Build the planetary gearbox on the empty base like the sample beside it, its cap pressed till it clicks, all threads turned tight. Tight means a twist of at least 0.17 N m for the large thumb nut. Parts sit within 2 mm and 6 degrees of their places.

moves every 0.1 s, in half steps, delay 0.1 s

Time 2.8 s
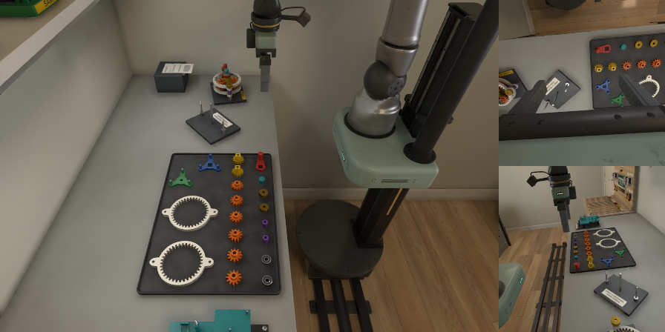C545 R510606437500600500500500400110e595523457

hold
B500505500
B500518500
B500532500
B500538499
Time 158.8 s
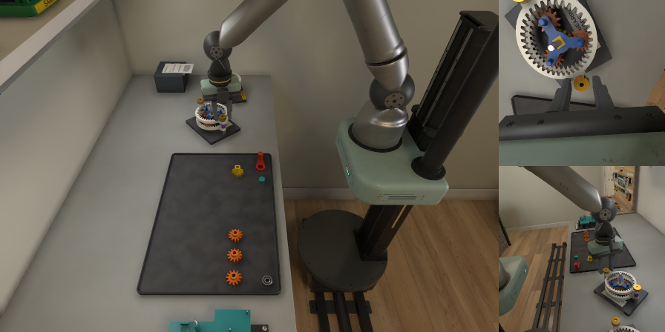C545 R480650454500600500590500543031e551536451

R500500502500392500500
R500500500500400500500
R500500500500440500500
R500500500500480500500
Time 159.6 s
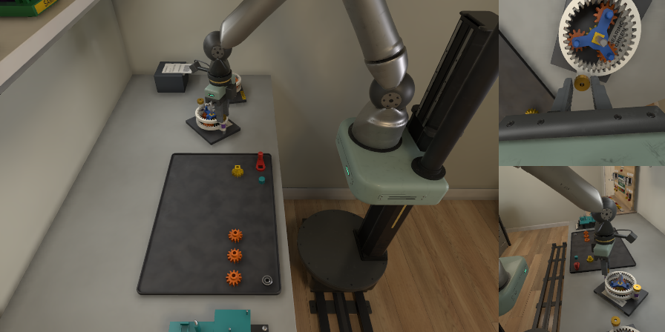C545 R480650454500600500541499591023e552537456

hold
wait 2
R500500500500548500500
R500500500500594500500
R500500500500606500500
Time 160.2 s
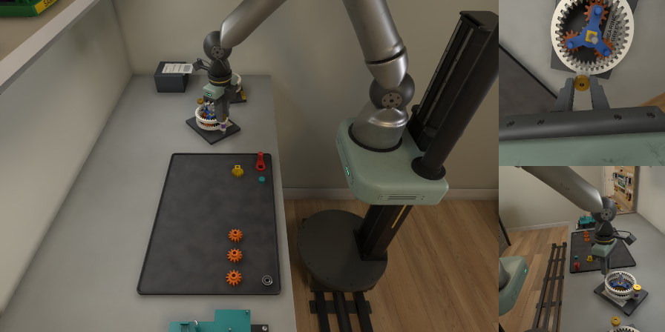C545 R480650454500600500571500571023e552537454

R500500500500608500500
R500500500500608500500
R500500500500608500500
R500500500500608500500
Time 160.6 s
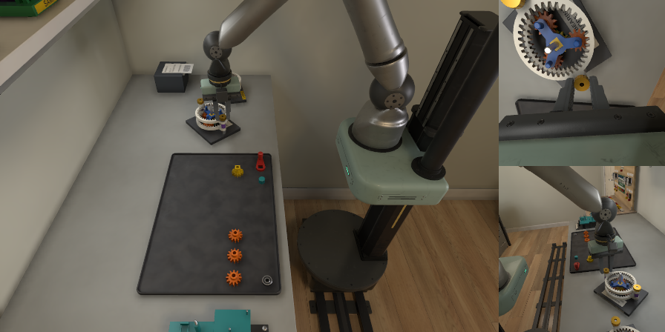C545 R480650454500600500600500495023e551536449

R502500500500608500500
R502500500500608500500e499500468
R502500500500608500500
R502500500500608500500
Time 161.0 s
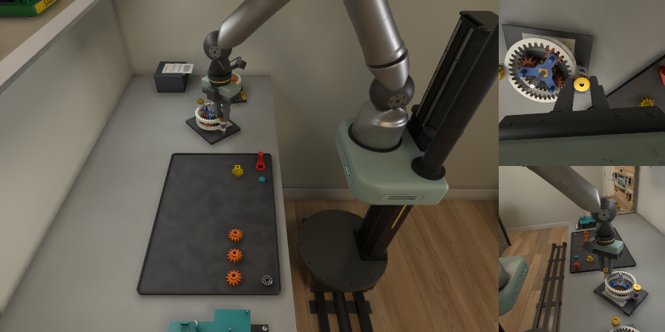C545 R479650454500600500563500423023e551536442

R502500500500608500500
R502500500500608498500
R502500500500608498500
R502500498500608500500
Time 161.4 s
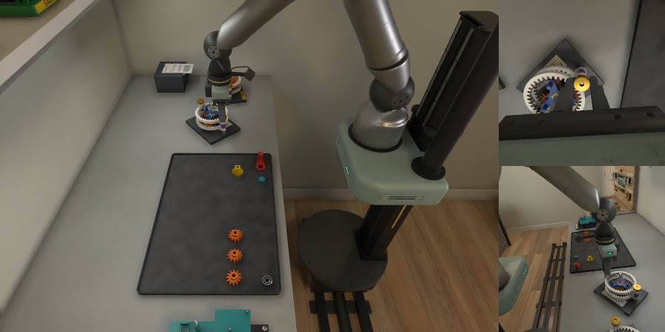C545 R479650454500600500485500401023e550537437

R502500498500608500500
R502500498500608498500
R502500498500608500500
R502500498500608500500e495510464
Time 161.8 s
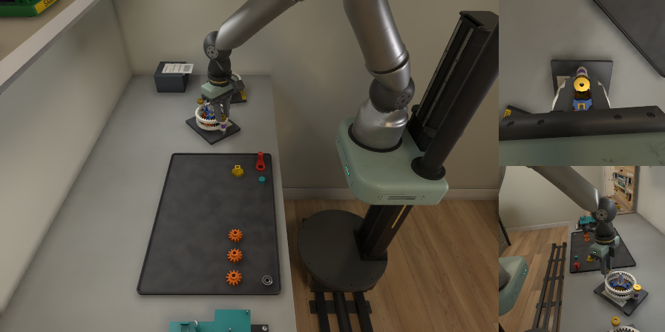C545 R479650454500600501417500445023e549538430

R502500498498608500500
R502500498498608500500
R502500498500606500500
R500500498500606500500
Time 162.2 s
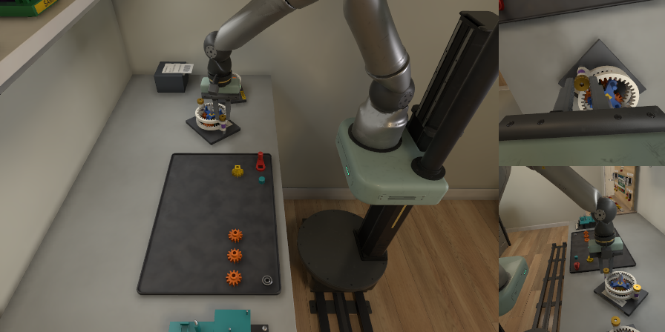C545 R480650454500600500403500525023e548541423

R500500498500608500500
R500500498500608500500e492520456
R500500498500608500500
R500500498500608500500
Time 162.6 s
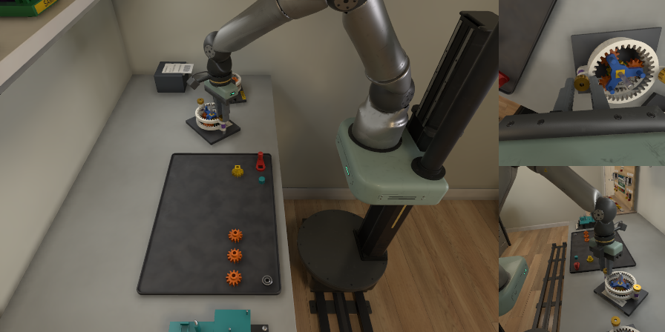C545 R480650454500600500453500588023e546545414

R500500498500600500510
R500500498500562500508
R500502500500512500500
R500500502500456500500
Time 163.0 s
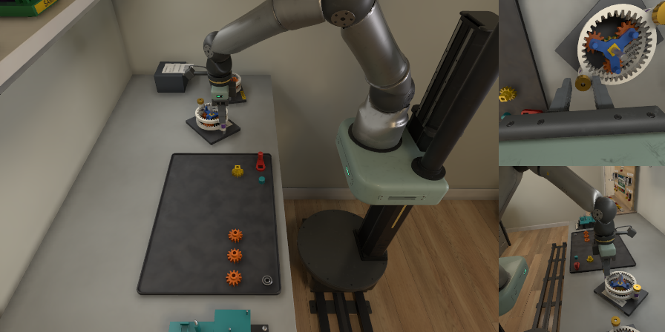C545 R480650454500600500498500600031e545548409

R500500502500412500500
R500500502500394500500
R500500500500392500500
R500500500500392500500
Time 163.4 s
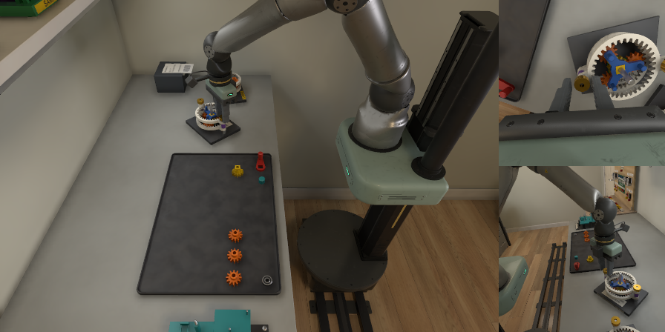C545 R480650454500600500430500571031e547543417

R500500500500392500500
R500500500500392500500e507486530
R500498500500394500500
R500500500500394500500
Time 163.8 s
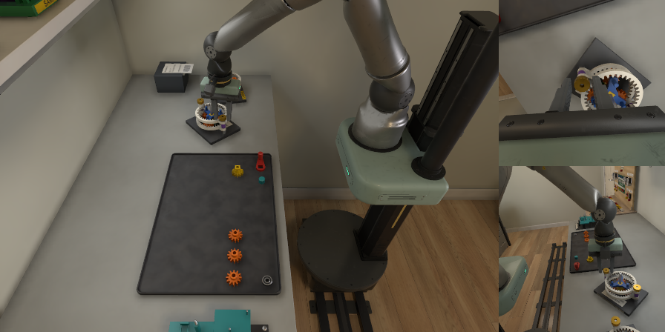C545 R480650454500600500400500496031e548540425

R500500500500392500500
R500500500500392500500
R500500500500392500500
R500500500500392500500
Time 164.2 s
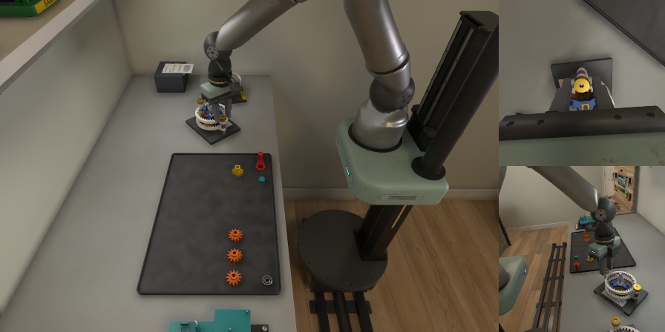C545 R480650454499600500436500423031e550538433

R500500500500392500500
R500500500500392498500
R500500500500392498500
R500500500500392500500
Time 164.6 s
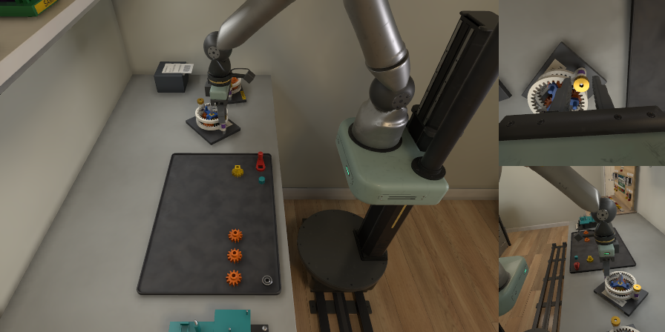C545 R480650454500600500514500401031e550537439

R500500500500394500500e503498520
R502500500500394500500
R500500500500392500500
R500500502500392500500
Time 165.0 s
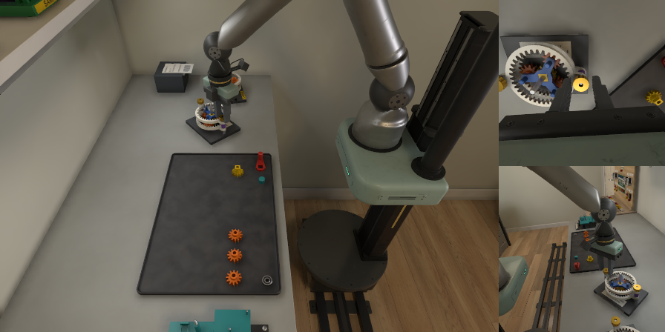C545 R480650454500600500583500444031e551536445

R500500500500392500500
R500500498500392500500
R500500500500392500500
R500500500500392500500
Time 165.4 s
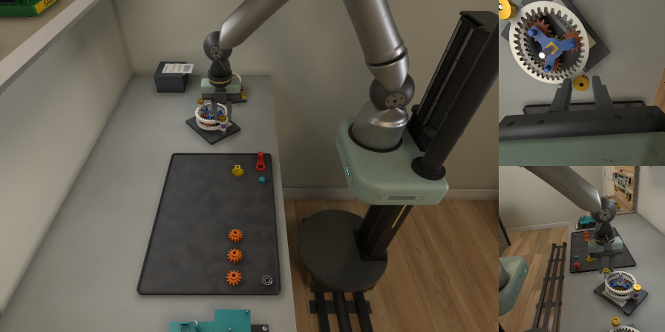C545 R480650454500600500597500524031e551536451

R500500500500392500500
R500500500500394500500e501502520
R500500500500400500500
R500500500500438500500
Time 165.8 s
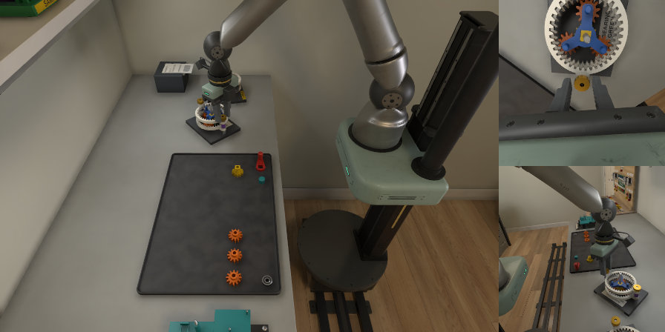C545 R480650454500600500550500587031e552537456

hold
R500500498
R500500498500500500481
R500500500
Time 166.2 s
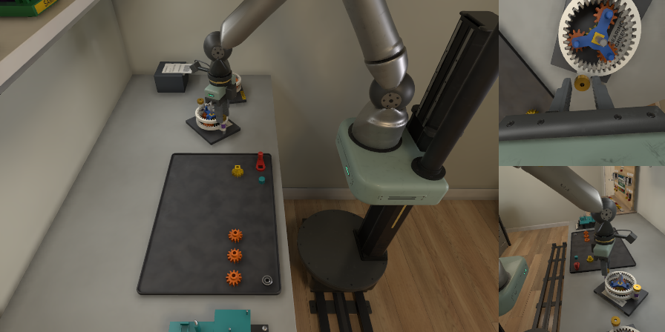C545 R480650454500600500542500591023e552537456

hold
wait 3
R500500500498546500500
R500500500498594500500
R500500500500608500500
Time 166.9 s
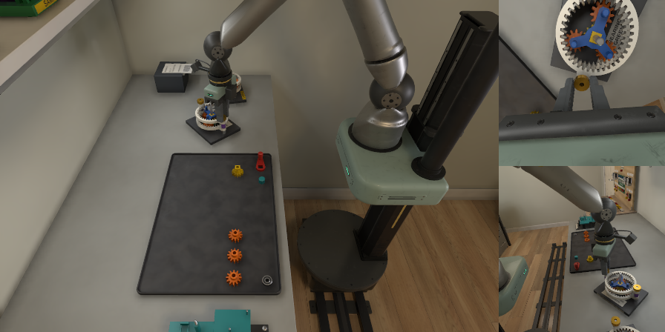C545 R480650454500600500563500578023e552537454

R500500500500608500500
R500500500500608500500
R500500500500608500500
R500500500500608500500
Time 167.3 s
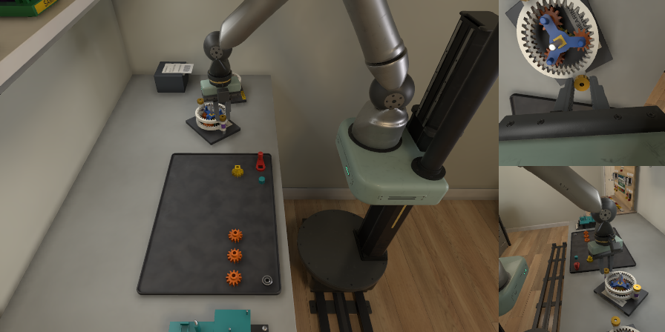C545 R480650454500600500600500506023e551536449

R502500500500608500500
R502500500500608500500
R502500500500608500500e497502468
R502500500500608498500
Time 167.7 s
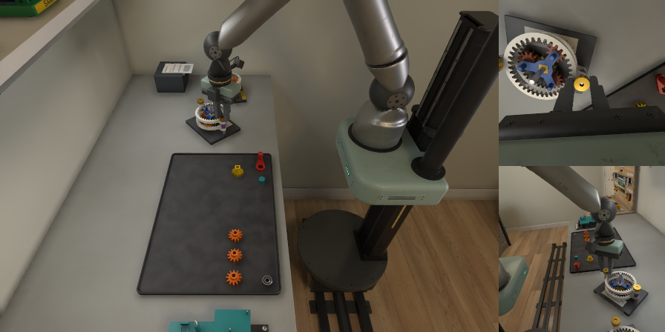C545 R479650454499600500571500430023e551537443

R502500500500608498500
R502500500500606500500
R502500500500606500500
R502500500500608500500
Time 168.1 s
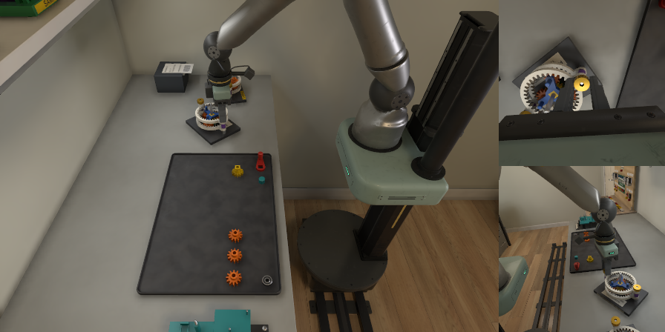C545 R479650454499600500496500400023e550537437

R502500498500608500500
R502500498498608500500
R502500498498608500500
R502500498498608500500e493510462
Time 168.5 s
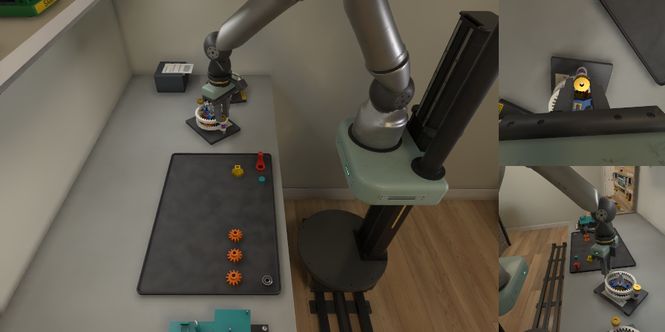C545 R479650454499600500423500436023e549538430

R502500498498608500500
R502500498500608500500
R502500498500608500500
R502500498500608500500
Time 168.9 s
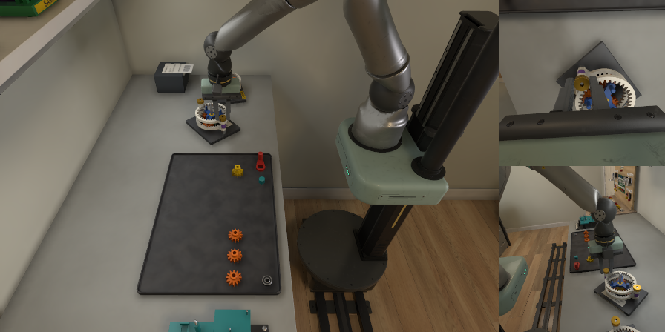C545 R480650454500600500401500515023e548541422

R500500498500608500500
R500500498500608500500
R500500498500608500500
R500500498500608500500
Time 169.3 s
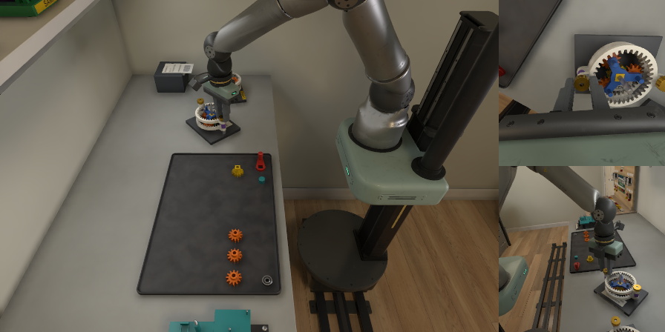C545 R480650454500600500444500583023e546545414

R500500498500600500510
R500500500500560500508
R500500500500520500500
hold
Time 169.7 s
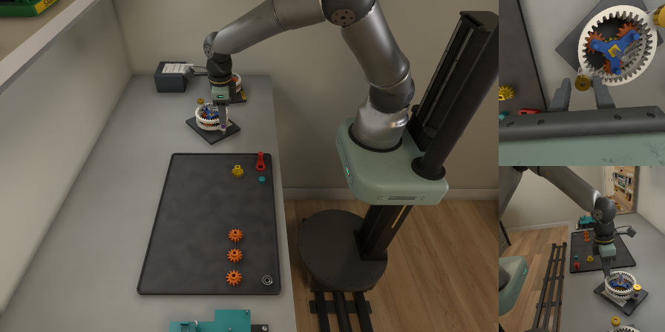C545 R480650454500600500500500600031e545548409

R500502500500492500500
R500502500500452500500
R500500502500412500500
R500498500500396500500e507480534
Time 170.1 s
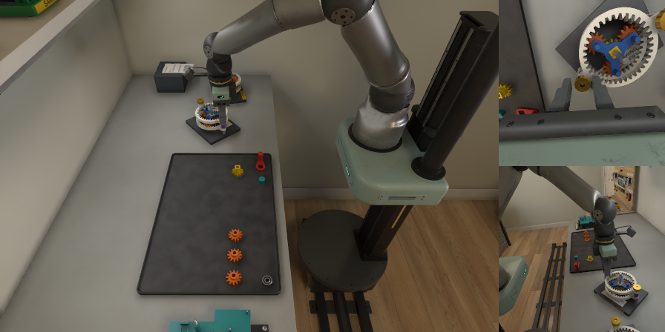C545 R480651454500600500475500597031e546546413

R500500500500392500500
R500500500500392500500
R500500502500392500500
R500500500500392500500
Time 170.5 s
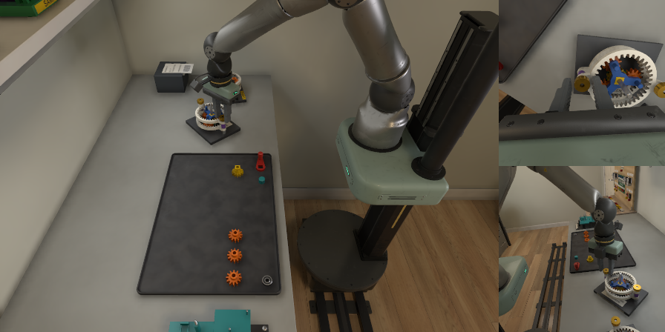C545 R480651454500600500412500547031e547541421

R500500498500392500500
R500498500500394500500
R500500500500394500500
R500500500500392498500
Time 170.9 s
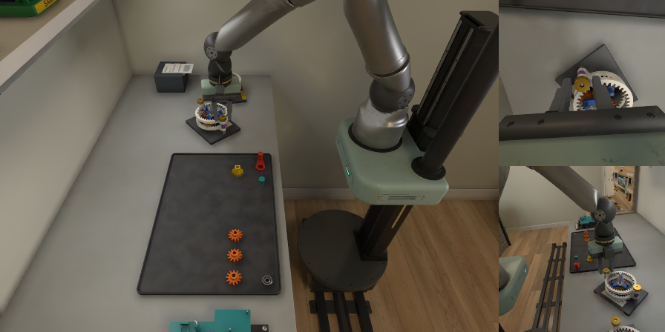C545 R480650454499600500406500466031e549539429

R500500500500392498500
R500500500500392500500
R500500500500392500500e505496522
R500500500500392500500
